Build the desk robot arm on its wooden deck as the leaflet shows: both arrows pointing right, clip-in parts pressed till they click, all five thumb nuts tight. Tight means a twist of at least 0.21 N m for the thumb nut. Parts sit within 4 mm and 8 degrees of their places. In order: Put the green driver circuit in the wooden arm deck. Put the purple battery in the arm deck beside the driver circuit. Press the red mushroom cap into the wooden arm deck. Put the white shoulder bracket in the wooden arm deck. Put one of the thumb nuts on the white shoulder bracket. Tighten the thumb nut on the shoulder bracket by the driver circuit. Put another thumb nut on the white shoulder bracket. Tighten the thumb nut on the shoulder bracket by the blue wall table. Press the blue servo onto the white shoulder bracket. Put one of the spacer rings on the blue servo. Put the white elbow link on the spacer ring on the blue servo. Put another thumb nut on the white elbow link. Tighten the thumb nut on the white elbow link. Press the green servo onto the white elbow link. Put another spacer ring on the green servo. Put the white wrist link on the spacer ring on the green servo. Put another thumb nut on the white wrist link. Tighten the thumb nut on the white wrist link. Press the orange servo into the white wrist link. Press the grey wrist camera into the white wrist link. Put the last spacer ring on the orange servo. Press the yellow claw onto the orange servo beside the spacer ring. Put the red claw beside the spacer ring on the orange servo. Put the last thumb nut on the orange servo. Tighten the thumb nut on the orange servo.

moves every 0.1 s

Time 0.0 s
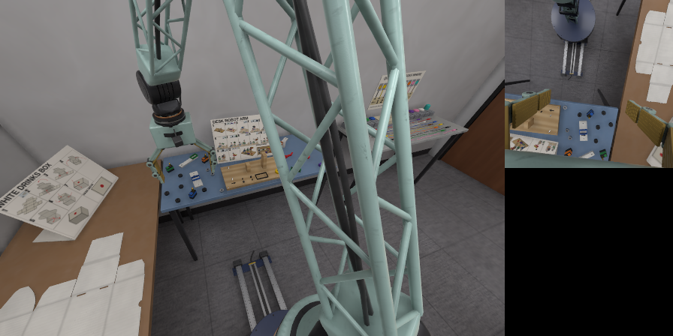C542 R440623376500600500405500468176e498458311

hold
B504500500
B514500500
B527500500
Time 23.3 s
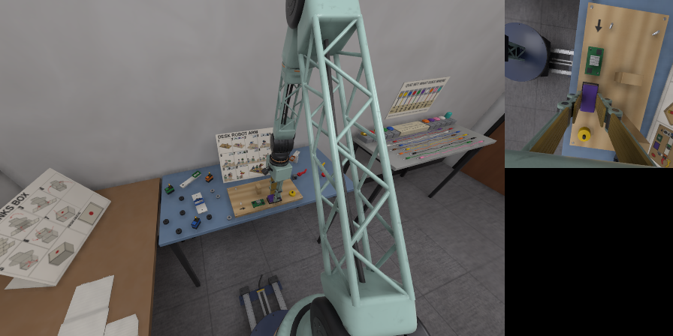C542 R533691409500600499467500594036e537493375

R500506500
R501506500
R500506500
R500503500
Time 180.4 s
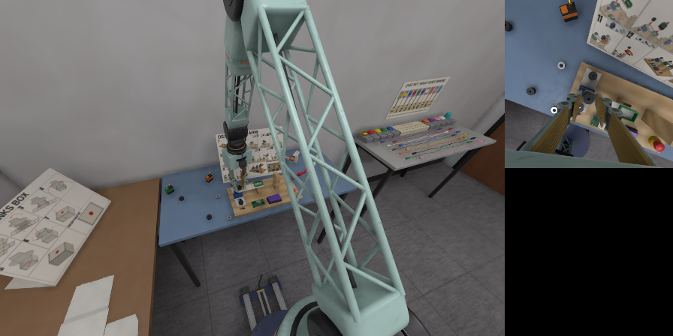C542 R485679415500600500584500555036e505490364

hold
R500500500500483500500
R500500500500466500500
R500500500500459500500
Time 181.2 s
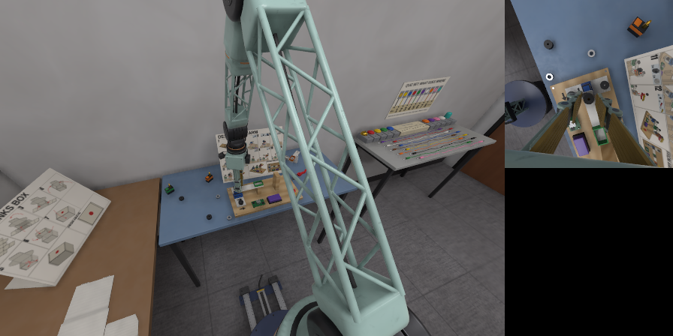C542 R485679415500600500505500600036e505490364

R500500500500459500500
R500500500500459500500
R500500500500459500500
R500500500500459500500
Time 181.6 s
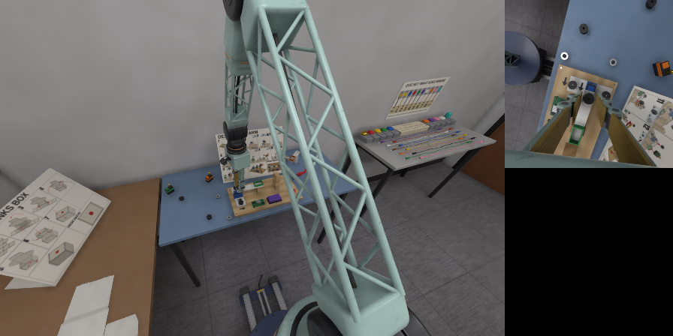C542 R485679415500600500446500584036e505490364

R500500500500459500500
R500500500500459500500
R500500500500459500500
R500500500500459500500
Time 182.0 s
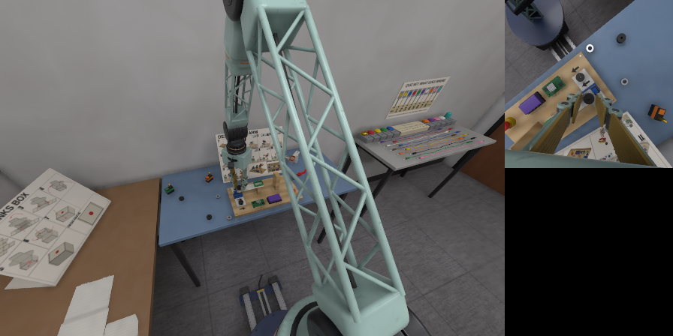C542 R485679415500600500407500537036e505490364

R500500500500459500500
R500500500500464500464
R500500500500479500500
hold
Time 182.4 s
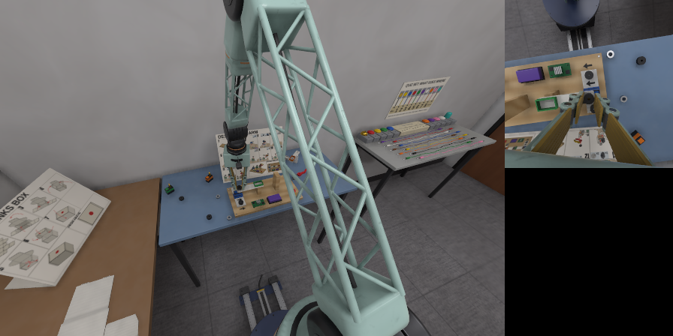C542 R485679415500600500400500496026e505490364

hold
hold
hold
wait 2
R500500500500517500500
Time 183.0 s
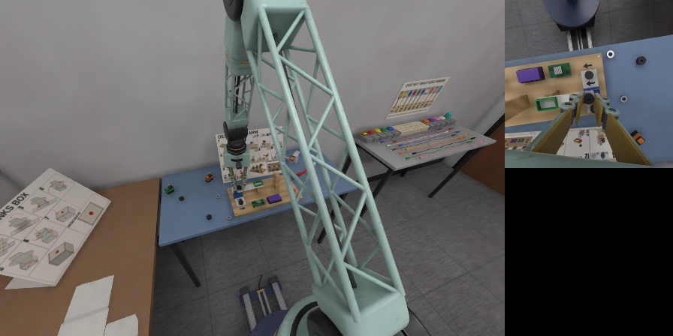C542 R485679415500600500400500497026e505490364

R500500500500534500500
R500500500500541500500
R500500500500541500500
R500500500500541500500
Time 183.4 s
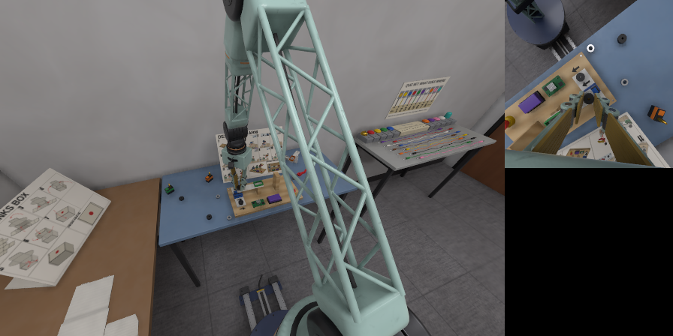C542 R485679415500600500413500550026e505490364

R500500500500541500500
R500500500500541500500
R500500500500541500500
R500500500500540500500
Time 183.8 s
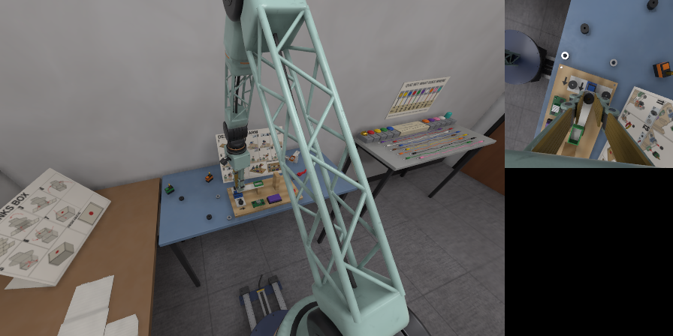C542 R485679415500600500458500591026e505490364

R500500500500536500500
R500500500500531500500
R500500500500528500500
R500500500500527500500
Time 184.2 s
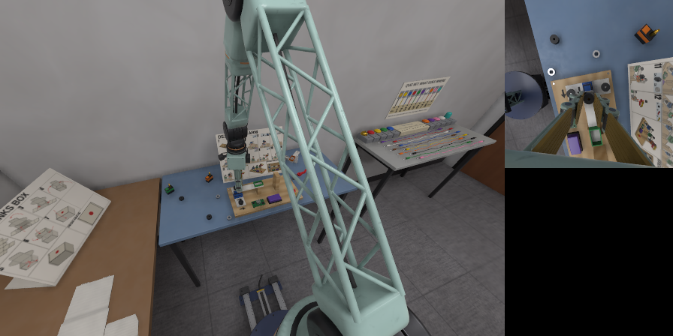C542 R485679415500600500505500600026e505490364

R500500500500528500500
R500500500500527500500
R500500500500519500500
hold
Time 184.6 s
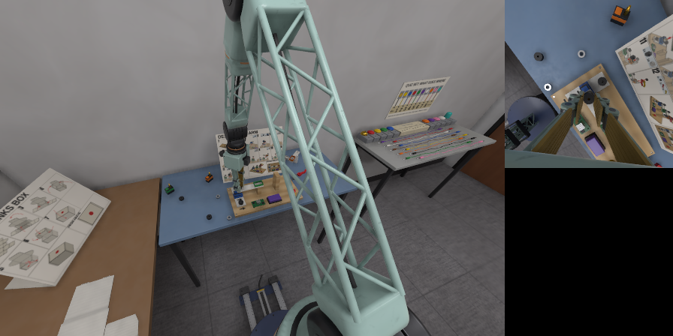C542 R485679415500600500539500592026e505490364

hold
R500500501500501500510
R500500501500501500509
hold
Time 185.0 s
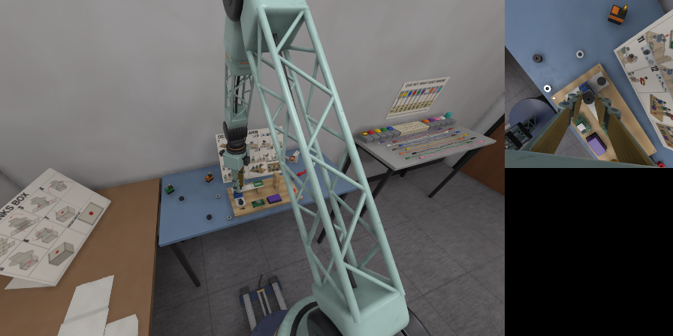C542 R485679415500600500540500592036e505490364

hold
hold
hold
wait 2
R500491500
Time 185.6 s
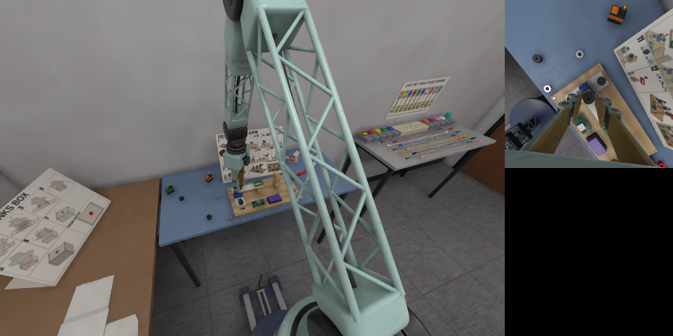C542 R485679415500600500541500591035e505490364

R496483500500499500509
R481481501500496500500
R463485504500491500500
R449492507500487500500
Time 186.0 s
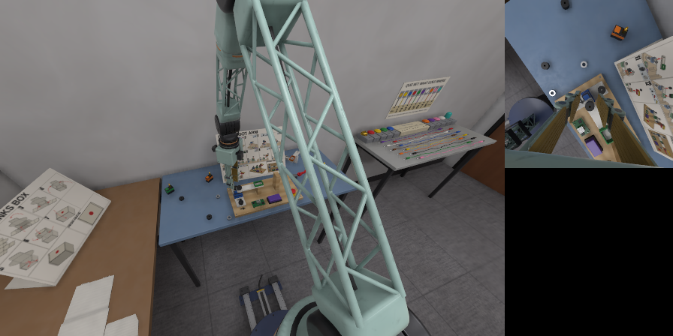C542 R474671416500600500532500595044e502487359

R443497507500483500500
R439502507500480500500
R439502506500478501500
R440502506500477502500
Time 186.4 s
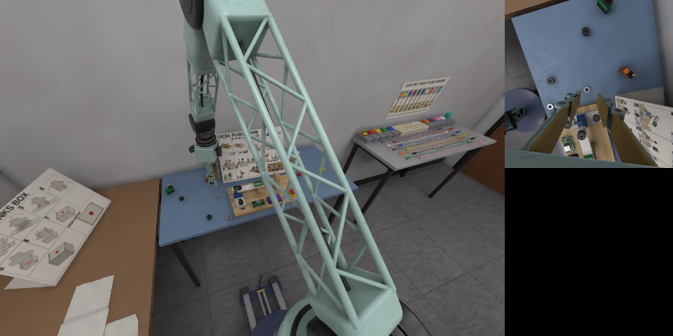C542 R449672419501600500503500600044e487492358

R440502507500476502500
R440503507500475502500
R440503508501474502500
R440503508501475502500
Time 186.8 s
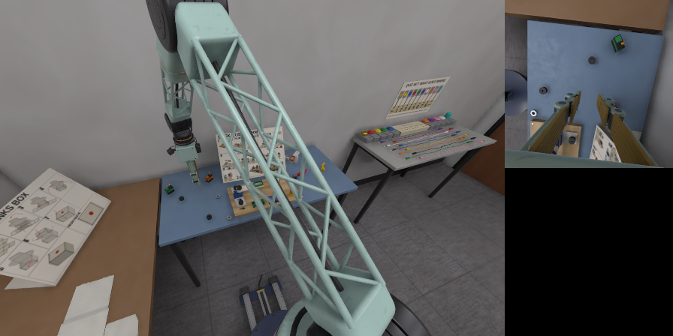C542 R423672422502600499466501594044e473501357

R440502507501476502500
R440503507501477502500
R440503507501478502500
R440504507501481502500
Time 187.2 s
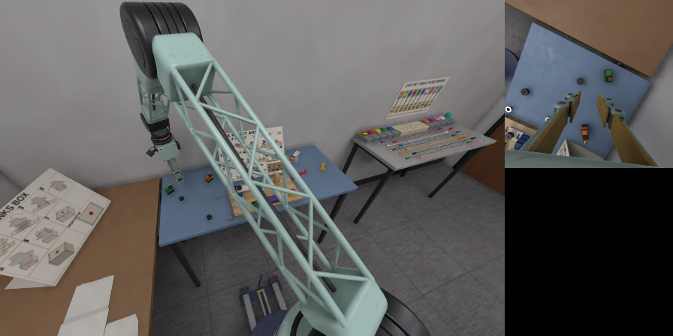C542 R398673424502600499437502578044e459513357

R443507507501483502500
R454514506501487503500
R467519505501492503500
R484516503501496503500
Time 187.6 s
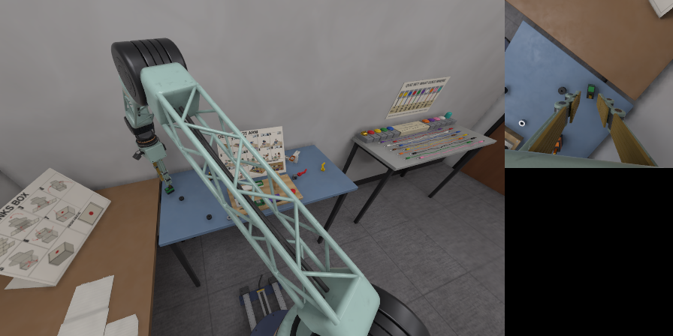C542 R380679426502600499425502566044e448527357

R495510501
R501505501
hold
hold
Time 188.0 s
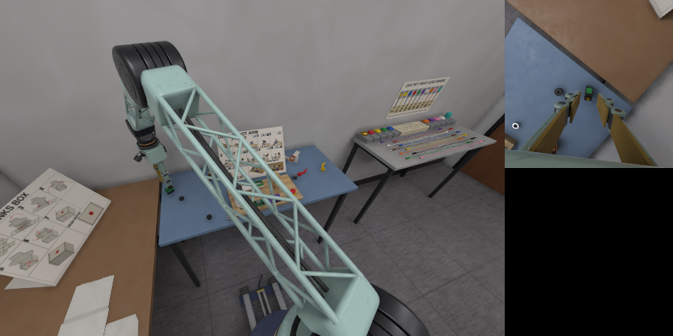C542 R380681426500600500425500566044e448528358

hold
R500505500
R500511500
R500520500500501500500
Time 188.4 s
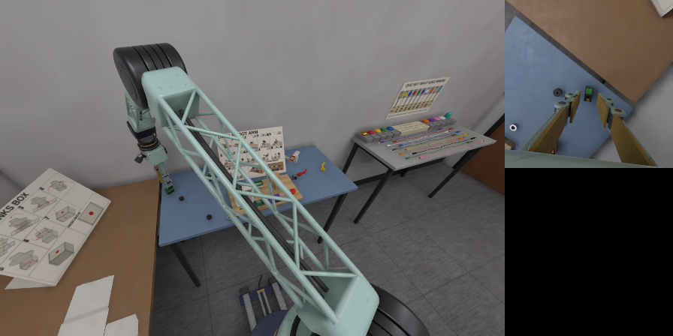C542 R380684426500600500425500566044e447529358

R500524501
R500526501
R500525500500500500500
R500518500
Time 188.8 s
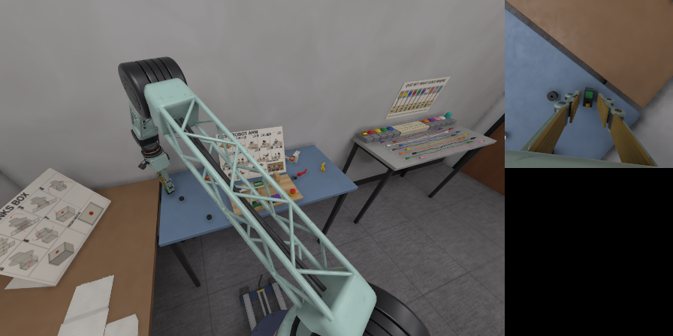C542 R380694426500600500425500567044e445536361

R500511500
R500504500
R500501500
hold
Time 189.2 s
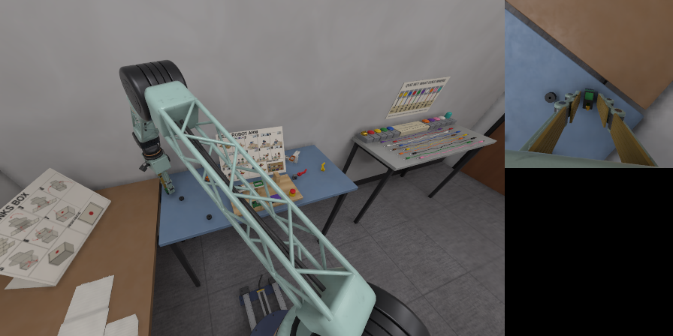C542 R380696426500600500425500567044e444538361

R500500500500500500460
R500500500500500500460
R500500500500500500460
R500500500500500500460
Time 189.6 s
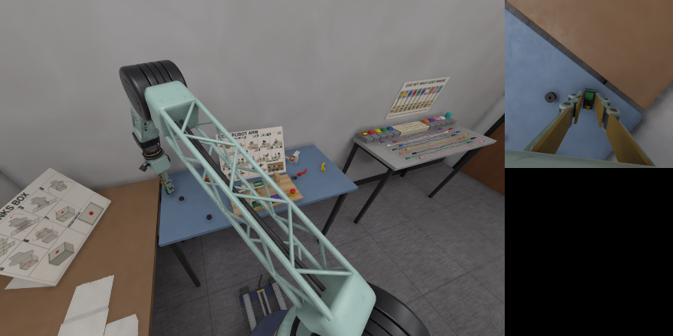C542 R380696426500600500425500567024e444538361

R500500500500500500470
hold
hold
hold
R501491500
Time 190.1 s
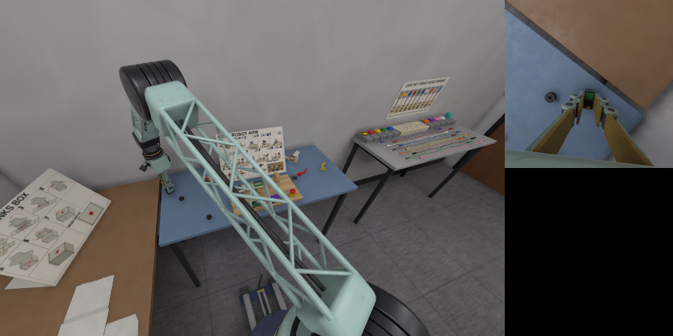C542 R380696426500600500425500567022e444538361

R503482500500501500500
R515471500500502500500
R529469499500503500500
R543470499499504500500
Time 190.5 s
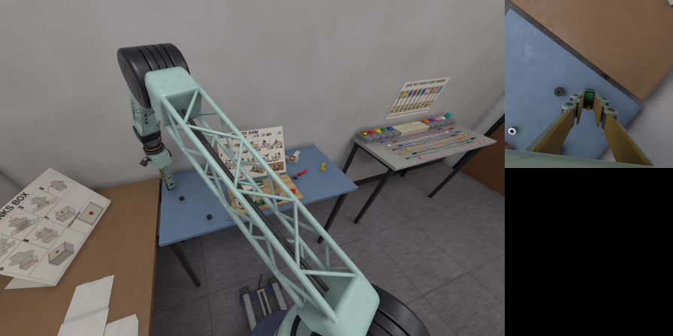C542 R386686426499600501427499568022e450527359

R553476498498505499500
R559484498498506498500
R562488498498506498500
R562491498499507498500
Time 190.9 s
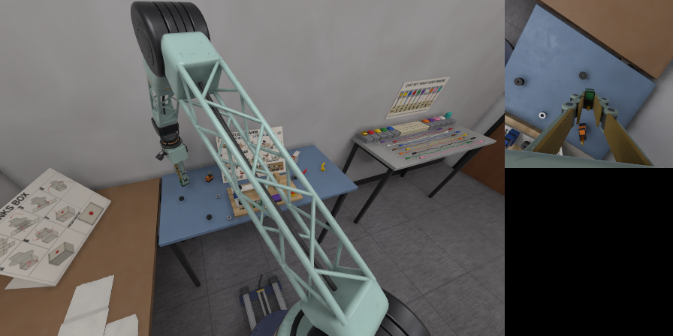C542 R410678426498600501433498574022e465511360

R562491498499508498500
R562491497499508498500
R562491498498508498500
R562492499498508498500
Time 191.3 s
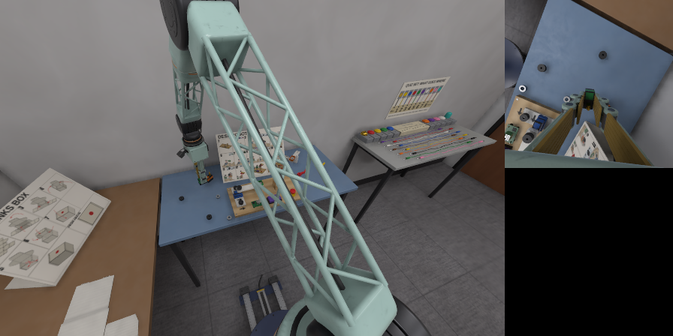C542 R436674425498600501442498582022e480500360

R562491499498508497500
R561491498499508498500
R561492498499508498500
R562492498499507498500
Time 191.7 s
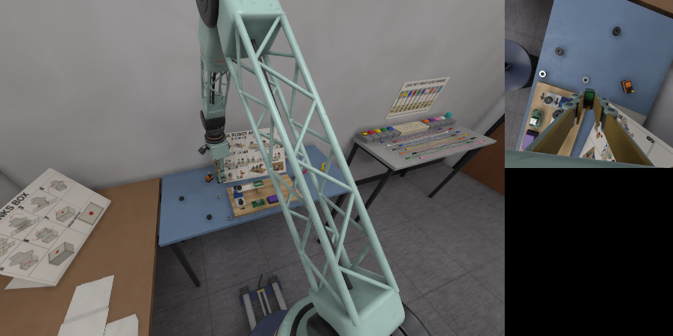C542 R462671424498600501452498588022e496491361

R561491498499507498500
R561491498499507498500
R561492499499507498500
R561494499499506498500
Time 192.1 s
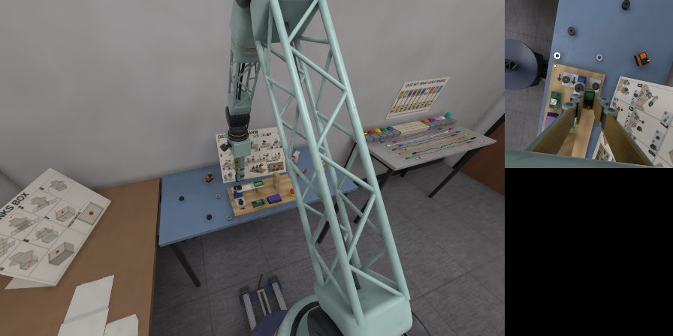C542 R489667423498600500462499592022e512484361

R559496498499505498500
R549503499500504498500
R537511499
R519514500499501497500
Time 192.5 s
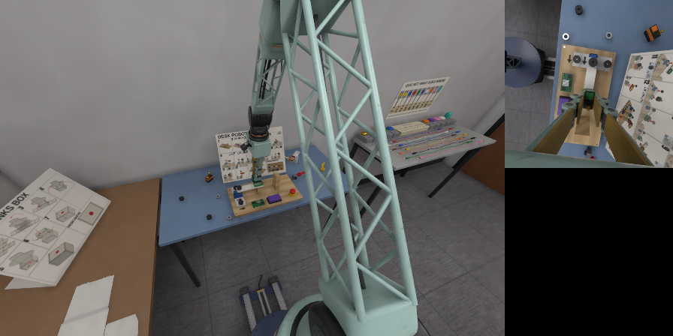C542 R510668423498600501467499594022e525483362

R506510500
R500505500
R499502501
R499501501501500500500
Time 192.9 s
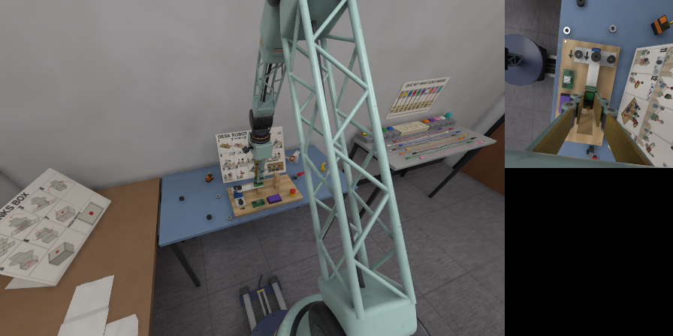C542 R511671423500600500467500594022e524485365

hold
hold
hold
hold
R500502500
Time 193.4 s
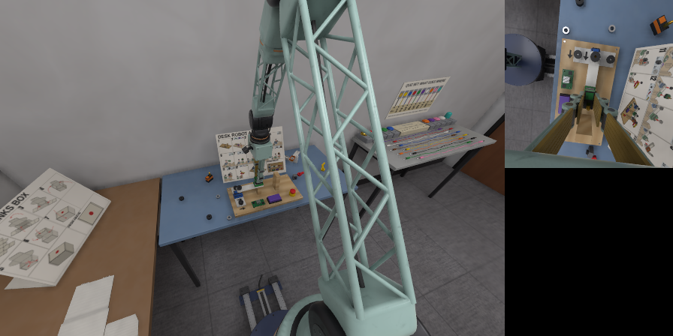C542 R511671423500600500467500595022e524484364

R500503500
R500505501
R500505500
R500505500
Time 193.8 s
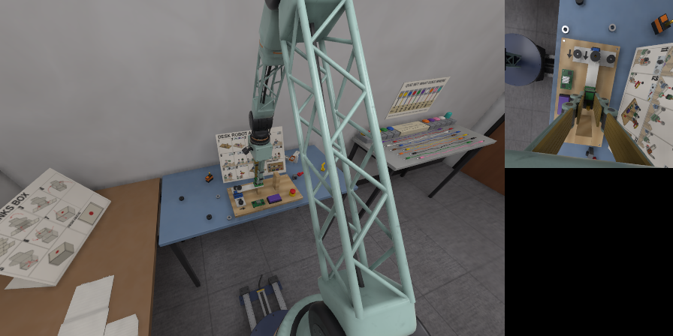C542 R511673423500600500467500595022e524486366

R500504500
R500505500
R500505500
R500505500
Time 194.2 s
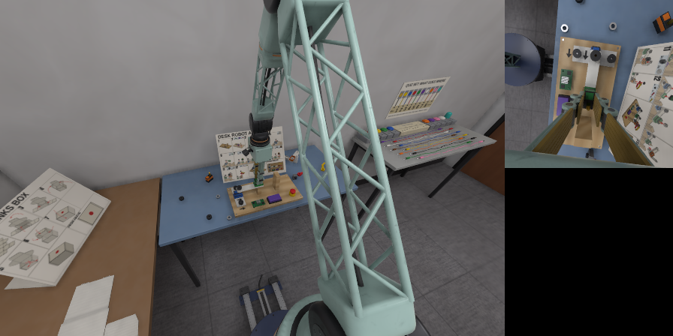C542 R511675423500600500467500595022e524487367

R500504500
R500504500
R500505500
R500506500
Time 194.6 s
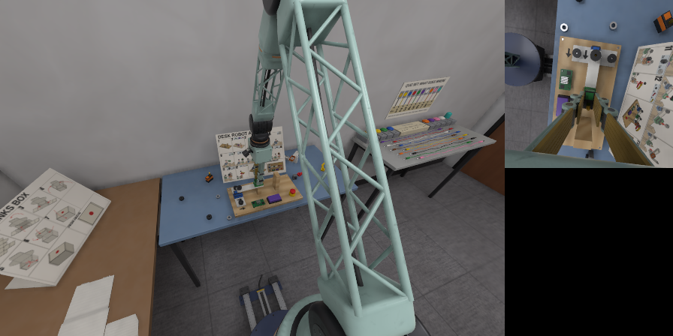C542 R511676423500600500467500595022e524488368

R500508500
hold
hold
R500502500
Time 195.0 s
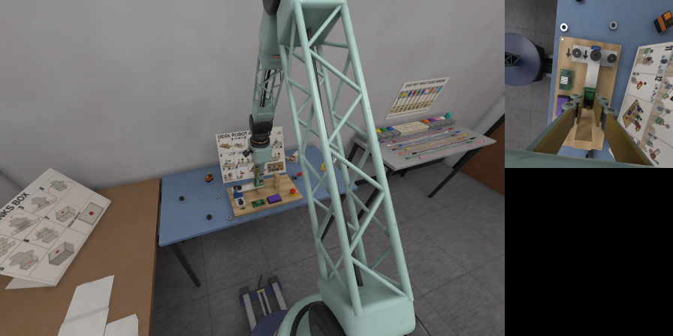C542 R511676423500600500467500595022e524488368

R500498500
R500497500
hold
hold
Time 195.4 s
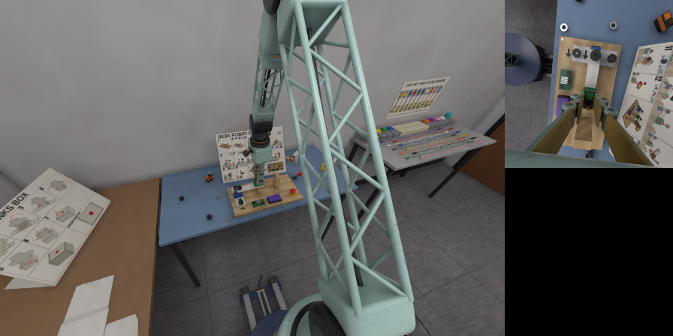C542 R511676423500600500467500595022e524488367

R500499500500500500510
R500500499499500500509
hold
hold
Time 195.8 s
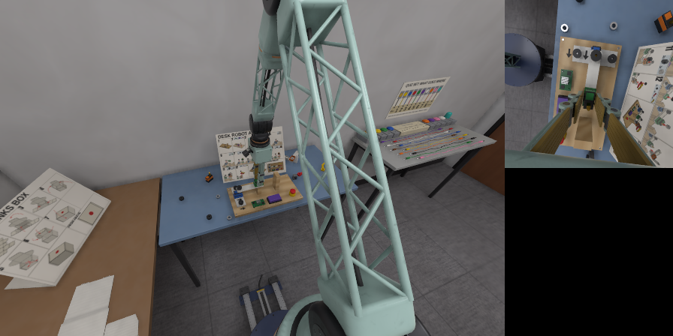C542 R511676423500600500467500595032e524488368

hold
hold
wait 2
R500491500
R497481500500500500512
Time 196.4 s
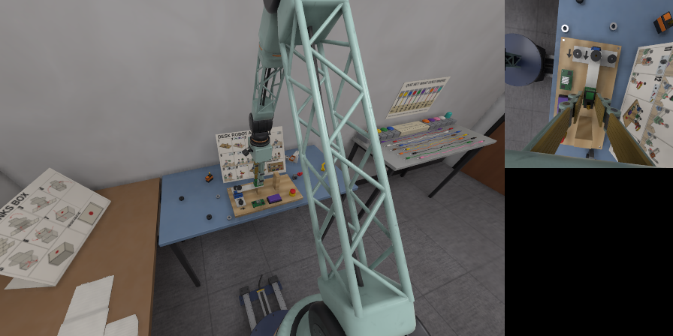C542 R511673423500600500467500595032e524487367

R482476498501499500500
R465480496500497500500
R449488495500495500500
R441496494499494500500
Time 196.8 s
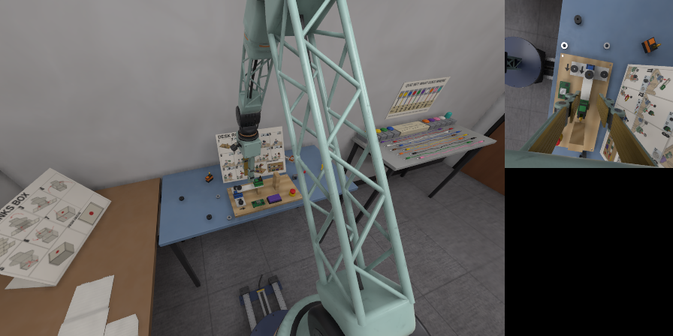C542 R494666421500600501463499593044e517482360

R436503493499493500500
R436506493500492501500
R438512493500492501500
R441521494500492502500
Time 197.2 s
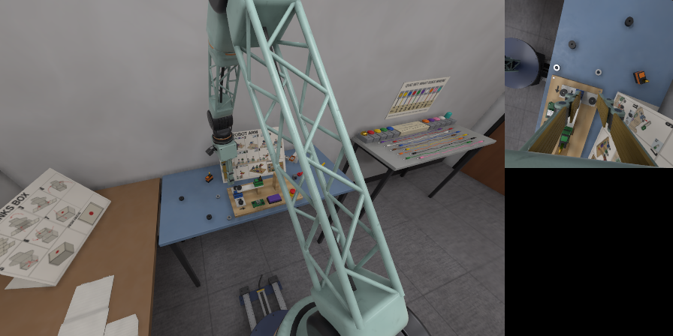C542 R468670418502600500453501588044e499487358

R449536495500493502500
R461545496500493502500
R475549497500495503500
R488545499501497503500
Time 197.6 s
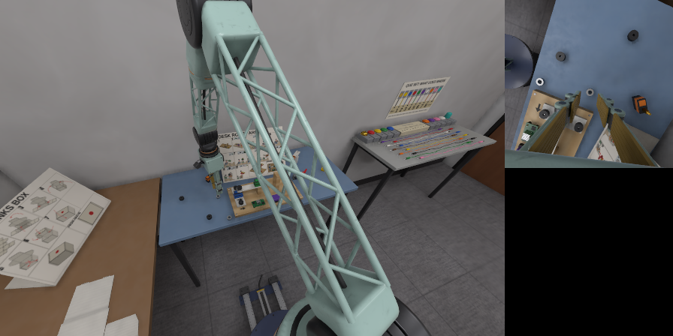C542 R453688416502600499445502584044e484501364

R497531500501498503500
R500516500
R502505500
R500502500
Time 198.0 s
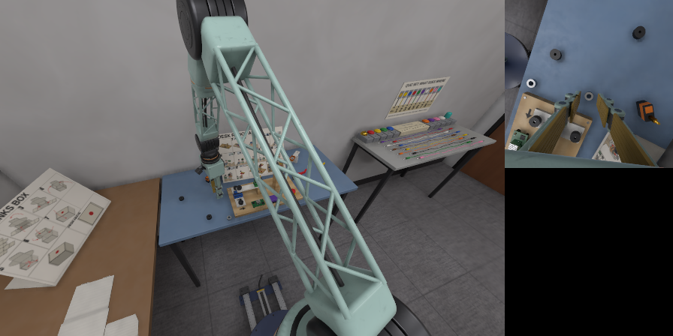C542 R453694416500600500444500583044e482506368

hold
hold
hold
R500503500
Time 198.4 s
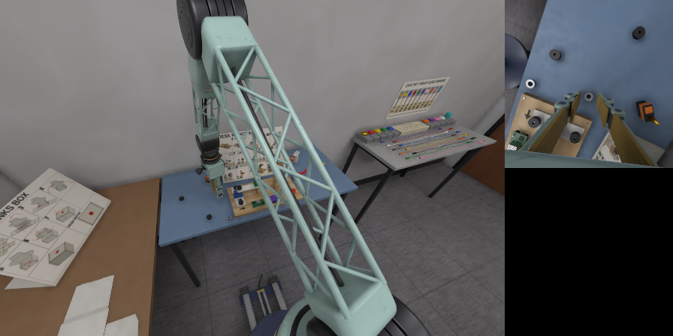C542 R453695416500600500444500583044e482506368

R500506500
R500510500
R500511500
R500510500
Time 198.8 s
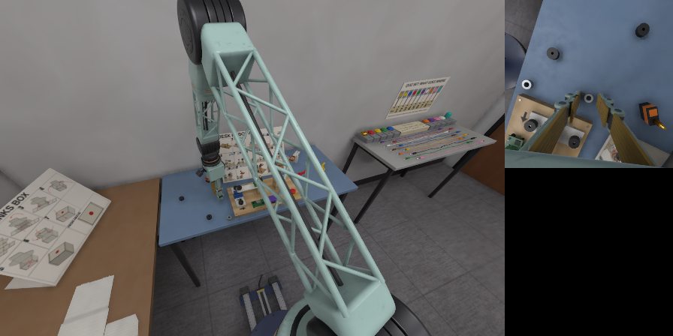C542 R453699416500600500444500583044e481509369

R500507500
hold
hold
R500500500500500500460
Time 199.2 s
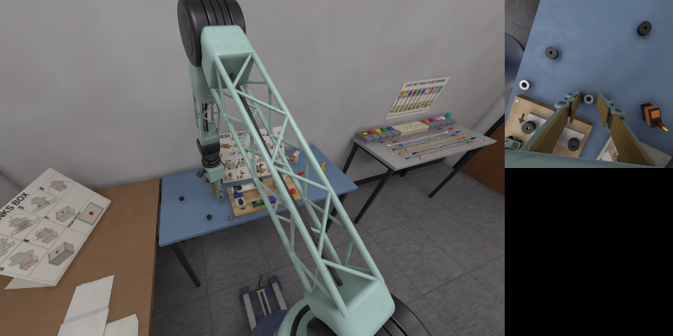C542 R453700416500600500444500583044e481510370

R500500500500500500460
R500500500500500500460
R500499500500500500461
R500500500
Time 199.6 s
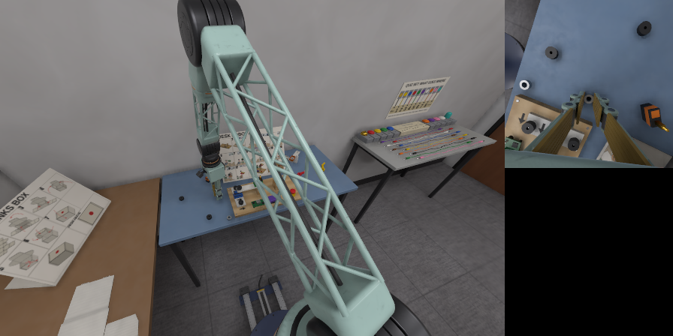C542 R453700416500600500444500583023e481510370

hold
hold
hold
R501490500
R502479500
